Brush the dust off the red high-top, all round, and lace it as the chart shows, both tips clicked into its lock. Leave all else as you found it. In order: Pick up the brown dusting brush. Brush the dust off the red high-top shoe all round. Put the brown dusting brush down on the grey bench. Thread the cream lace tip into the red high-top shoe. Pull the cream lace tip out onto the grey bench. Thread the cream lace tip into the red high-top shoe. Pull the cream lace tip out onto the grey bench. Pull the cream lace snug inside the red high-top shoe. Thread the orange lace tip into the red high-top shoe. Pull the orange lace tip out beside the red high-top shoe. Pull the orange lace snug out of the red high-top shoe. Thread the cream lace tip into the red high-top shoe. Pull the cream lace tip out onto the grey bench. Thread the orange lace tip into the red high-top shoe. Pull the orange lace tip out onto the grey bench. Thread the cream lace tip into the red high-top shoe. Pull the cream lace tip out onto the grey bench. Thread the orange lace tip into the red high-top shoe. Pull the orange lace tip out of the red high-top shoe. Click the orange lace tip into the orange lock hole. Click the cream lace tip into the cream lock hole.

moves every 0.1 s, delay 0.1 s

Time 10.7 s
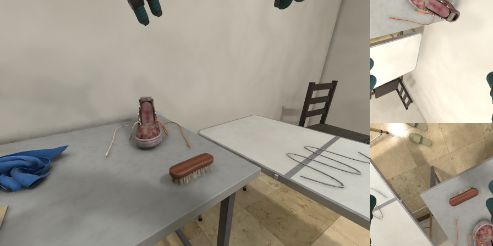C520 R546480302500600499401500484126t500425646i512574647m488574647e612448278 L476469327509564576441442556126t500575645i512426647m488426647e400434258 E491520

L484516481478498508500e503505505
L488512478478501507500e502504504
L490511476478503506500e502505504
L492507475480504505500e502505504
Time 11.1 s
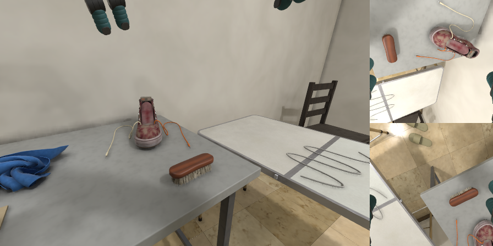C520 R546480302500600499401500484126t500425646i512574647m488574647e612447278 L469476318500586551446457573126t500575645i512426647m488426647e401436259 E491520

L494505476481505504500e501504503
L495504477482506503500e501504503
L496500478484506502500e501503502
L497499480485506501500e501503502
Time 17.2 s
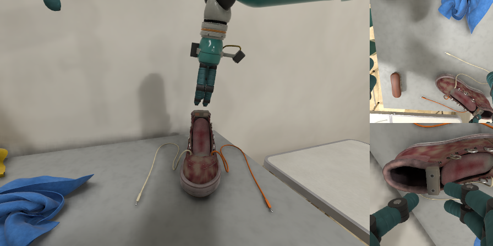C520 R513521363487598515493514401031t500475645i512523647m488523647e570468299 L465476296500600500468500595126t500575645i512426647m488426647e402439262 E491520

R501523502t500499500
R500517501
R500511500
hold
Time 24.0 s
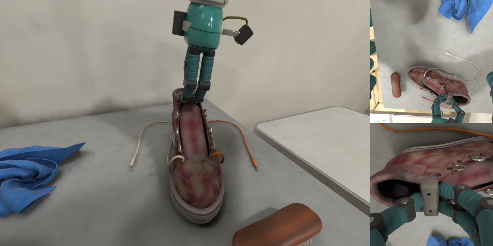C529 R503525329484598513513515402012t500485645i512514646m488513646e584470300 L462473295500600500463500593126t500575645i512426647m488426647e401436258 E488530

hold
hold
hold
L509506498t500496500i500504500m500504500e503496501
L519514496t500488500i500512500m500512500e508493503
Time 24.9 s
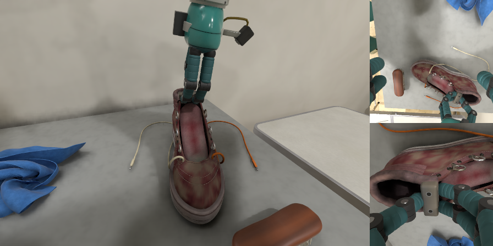C529 R504525329484598513512515402012t500484645i512514646m488513646e585470300 L474482292500600500463500593106t500562646i512439647m488439647e407435262 E488530

L545532491t500495500i500511500m500511500e532512520
R501503497 L545534490t500494500i500504500m500504500e534515519
L544534490t500492500i500504500m500504500e536521519
L544534491t500491500i500503500m500503500
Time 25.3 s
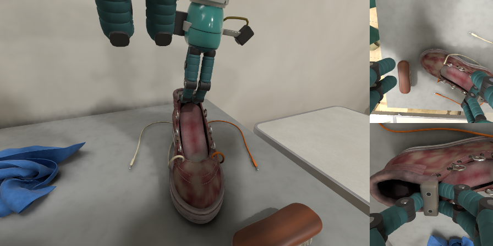C529 R503525329484598513512515402012t500484645i512514646m488513646e585470300 L493496288500600500463500593087t500555646i512451647m488451647e421441271 E488530

L542535491t500499500i500504500m500504500
L541537490t500488499i500514499m500514499
L538540489t500498500i500501500m500501500
L535543490t500494500i500504500m500504500
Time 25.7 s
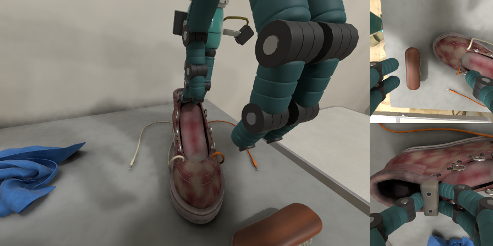C529 R504525329484598513512515402012t500484645i512514646m488513646e585470300 L512512284499600500463500593074t500548646i512457647m488457647e438450277 E488530

L532544490t500503500i500494500m500494500
L530542490e531522501
L524535491
L517524494
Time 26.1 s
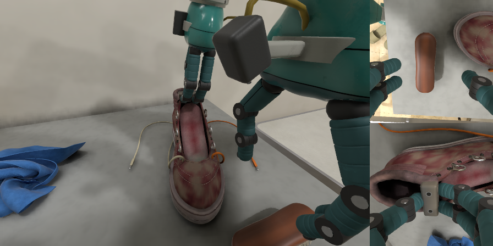C529 R504525329484598513512515402012t500484645i512514646m488513646e585470300 L526530280499600499463500593072t500545646i512456647m488456647e453460279 E488530

L508512497
hold
hold
L500500500500499500500
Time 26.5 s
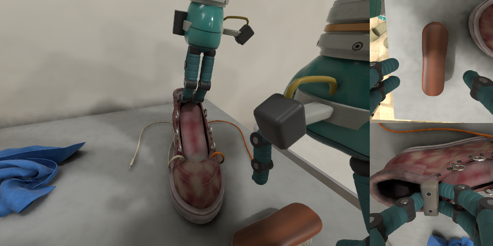C529 R504525329484598513512515402012t500484645i512514646m488513646e585470300 L530537279500600500463500593074t500546646i512455647m488455647e457464279 E488530

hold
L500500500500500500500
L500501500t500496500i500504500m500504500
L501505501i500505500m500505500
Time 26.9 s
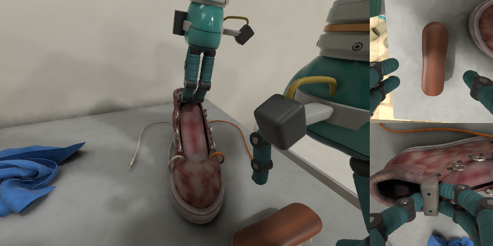C529 R504525329484598513512515402012t500484645i512514646m488513646e585470300 L530537279500600500462500593074t500546646i512455647m488455647e457464279 E488530

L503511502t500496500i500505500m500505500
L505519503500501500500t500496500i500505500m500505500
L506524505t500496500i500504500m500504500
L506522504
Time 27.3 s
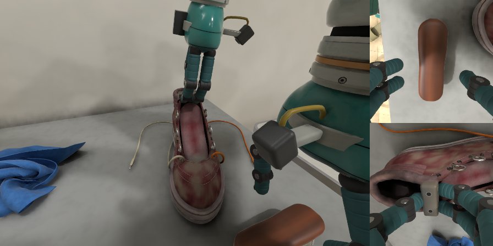C529 R504525329484598513512515402012t500484645i512514646m488513646e585470300 L532543280500600500463500593063t500541646i512461647m488461647e459467278 E488530

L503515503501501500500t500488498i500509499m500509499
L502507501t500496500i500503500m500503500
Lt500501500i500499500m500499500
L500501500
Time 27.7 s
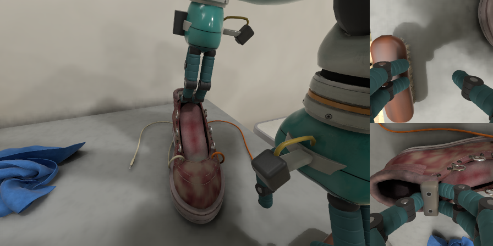C529 R504525329484598513512515402012t500484645i512514646m488513646e585470300 L533548281500600500464499593050t500534645i512466646m488467646e461471278 E488530

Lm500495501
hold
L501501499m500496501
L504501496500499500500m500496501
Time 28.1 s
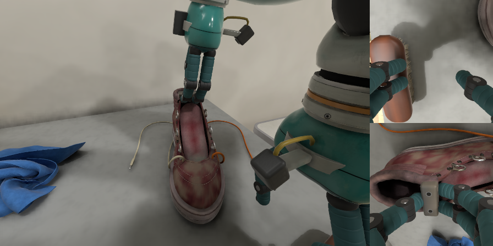C529 R504525329484598513512515402012t500484645i512514646m488513646e585470300 L533548281500600501464500593056t500538645i512463646m488465646e461471278 E488530

Rt500533480i500477489 L509501491500498500500m500495501
L516501485500497500500
L522502481500497500500
L521505482500497500500
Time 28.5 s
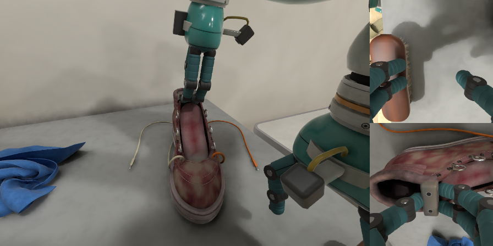C529 R504525329484598513512515402012t500485645i512514646m488513646e585470300 L538548277501600500461500592057t500538645i512463646m488463646e464472277 E488530

L515509486500497500500
L509515491m500494501
L505521495e509508496
L503523497i500492503m500488503
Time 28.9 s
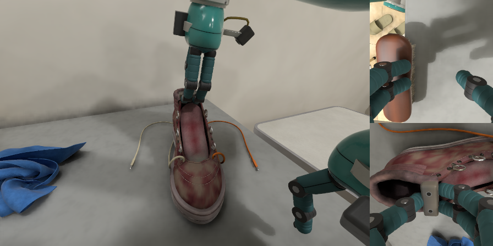C529 R504525329484598513512515402012t500485645i512514646m488513646e585470300 L543550272502600498459502591051t500538645i512470644m488470644e470474275 E488530

L502525499i500489505m500485505
R502501501 L502501501500500500500t500498500
Li500486507m500482507
Li500488504m500484504
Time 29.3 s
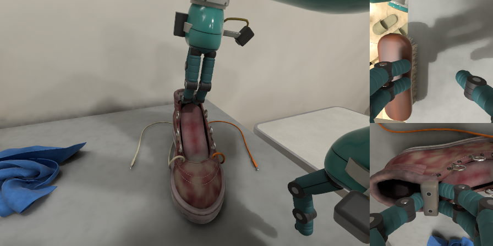C529 R504525329484598512512514402012t500485645i512514646m488513646e585470300 L544549272504600495459506591056t500537645i512464647m488463647e469474275 E488530

Li500499500m500497501
Li500505499m500507499
Li500506498m500510498
Lm500508498
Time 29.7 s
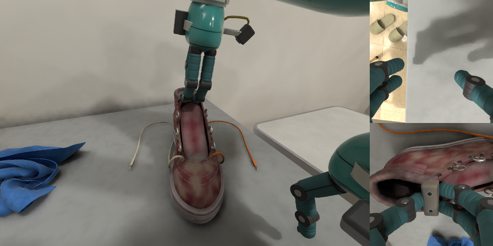C529 R504525329484598513512515402012t500485645i512514646m488514646e585470300 L544550272502600498459503591058t500536645i512462648m488459648e470474275 E488530

R500501500 Li500502499
hold
hold
hold
L501490498t500509500i500492500m500492500
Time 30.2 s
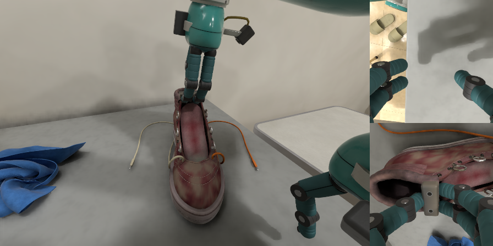C529 R504525329484598513512515402012t500485645i512514646m488514646e585470300 L544550272502600498459503591054t500536645i512465647m488464647e470474275 E488530

L503480493t500517500i500483500m500484500
L511477480t500522500i500479500m500479500
L518479467i500484500
L518485466e521490493
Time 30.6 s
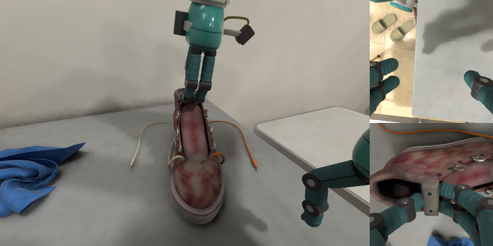C529 R504525329484598513512515402012t500485645i512514646m488514646e585470300 L546543268502600498459503591083t500551646i512450647m488451647e471470275 E488530

L514491473
L508496485
hold
L500500500
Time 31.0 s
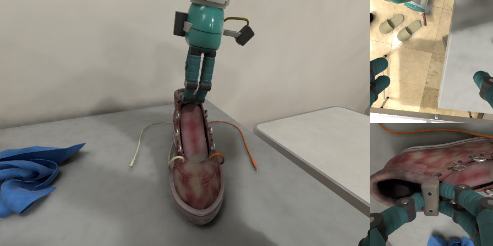C529 R504526329484598513512515402012t500485645i512514646m488514646e585470300 L552539257502600498459503591099t500559646i512442647m488443647e478468273 E488530

L500500500
L500500499499500501500
L496499497498500504500
L492499495497500508500
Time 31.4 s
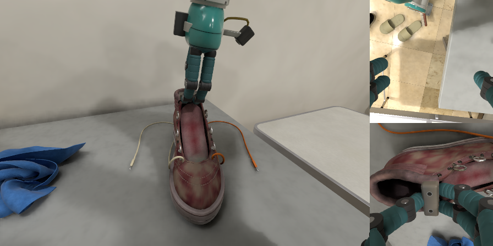C529 R504526329484598513512515402012t500485645i512514646m488514646e585470299 L552539256502600497459503591100t500559646i512442647m488443647e479468272 E488530

L486498491494500514500
L481497488492500518500
L478496487492501521500
L479496487492501521500
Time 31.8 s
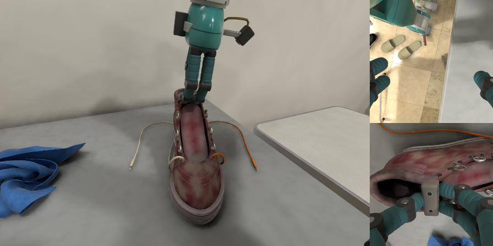C529 R504526329484598513512515402012t500485645i512514646m488514646e585470299 L546538253483598489458503591100t500559646i512442647m488443647e483468271 E488530

L484497489493500516500
L488499493495500511500
L493500497498500506500
hold
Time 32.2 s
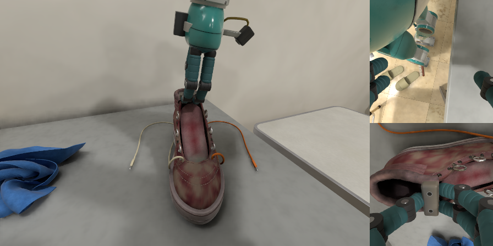C529 R504526329484598513512515402012t500485645i512514646m488514646e585470300 L538536248461590480458502591100t500559646i512442647m488443647e488469268 E488530

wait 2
Rt500518492i500487495m500488495
Rt500501500i500499500m500499500
Rt500499500i500502500m500501500
Rt500498500i500503500m500503500
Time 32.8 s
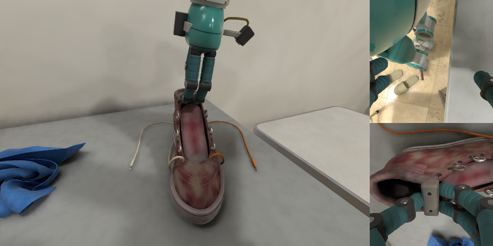C529 R504526329484598513512515402013t500484645i512514646m488514646e585470299 L537536248459589480458501591100t500559646i512442647m488443647e489469267 E488530

Rt500498499i500504500m500504500
Rt500493499i500508500m500509500
Rt500491499i500508500m500509500
Rt500492500i500507500m500507500
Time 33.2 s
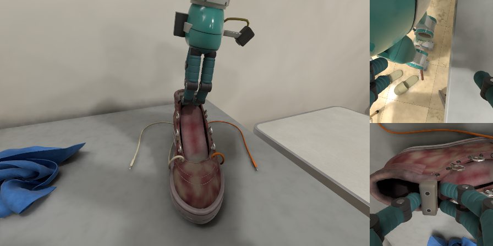C529 R504526329484598513512515402023t500479645i512519646m488519646e585470299 L537536248459589480458501591100t500559646i512442647m488443647e489469267 E488530

Rt500497500
hold
hold
hold
R501495499t500491500i500510500m500510500 L492497504501500498500
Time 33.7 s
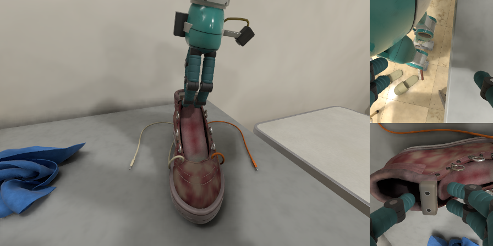C529 R504526329484598513512515402036t500472645i512526646m488525646e585470299 L537536248459589480458501591100t500559646i512442647m488443647e489469267 E488530

R502488497500499500500t500483500i500518500m500518500 L482494509502500495500
R503481496500498499500t500476500i500524500m500525500 L470489516504500490500e454485521
R507478494t500481500i500519500m500520500 L460486521505500487500e439482523
R519479492501499498500t500489500 L460486521505500488500e438484518
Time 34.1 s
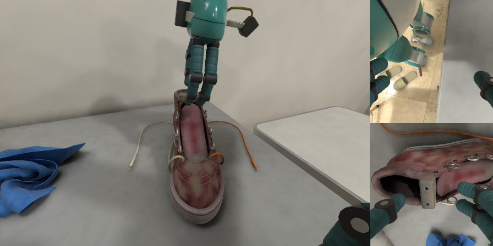C529 R505521328484598513514515402068t500457645i512542647m488541647e586468299 L530534252466592483458501591100t500559646i512442647m488443647e478466273 E488530

R530486490502500497500 L476493512
R524491493 L493497504501500498500
hold
hold
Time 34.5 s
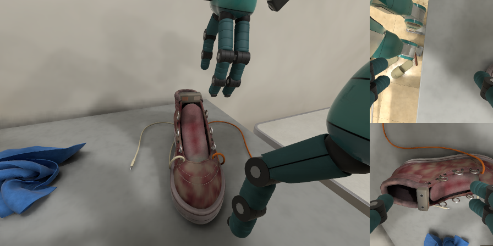C529 R514514325487598515514517403090t500446645i512552647m488553647e594463296 L520530257477597488458502591100t500559646i512442647m488443647e460462278 E488530

hold
hold
hold
R511499498501500499500 L496496508
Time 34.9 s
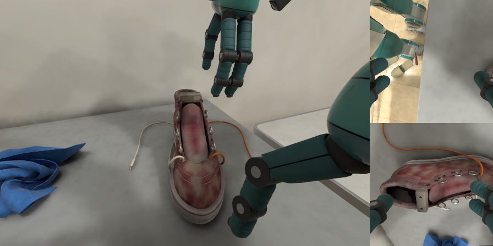C529 R514514325487598515514517402090t500446645i512553647m488553647e594464296 L520530257477597488458502591100t500559646i512442647m488443647e461462278 E488530

R524497496502500498500 L489492519
R539496493503500497500 L481487530
R550495491504501496500 L473485536502501499500
R555494490505501496500 L464485534505502495500
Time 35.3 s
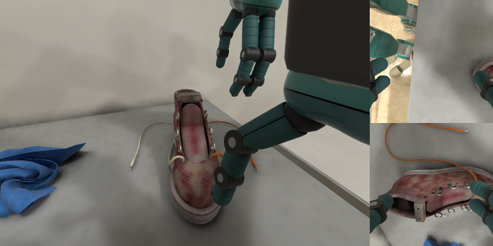C529 R524513323490598518515519403090t500446645i512553647m488553647e602462293 L515527265477597488458502591100t500559646i512442647m488443647e455460278 E488530

R553494490505501496500 L457486527509502492500
R543496491503500497500 L451487523512502490500e433486490
R530497494502500497500 L448488521513503489500e429488482
R515498497 L448489520513504489500e427493474
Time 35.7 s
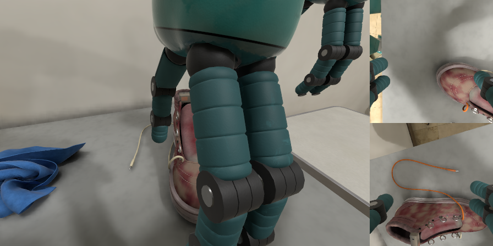C529 R546511319494597525515525404090t500446645i512553647m488553647e619457279 L498521278487599500461495592100t500559646i512442647m488443647e431455277 E488530

L451489519512503490500
L460492515509502492500
R500501500 L473495510507502494500
L487497505
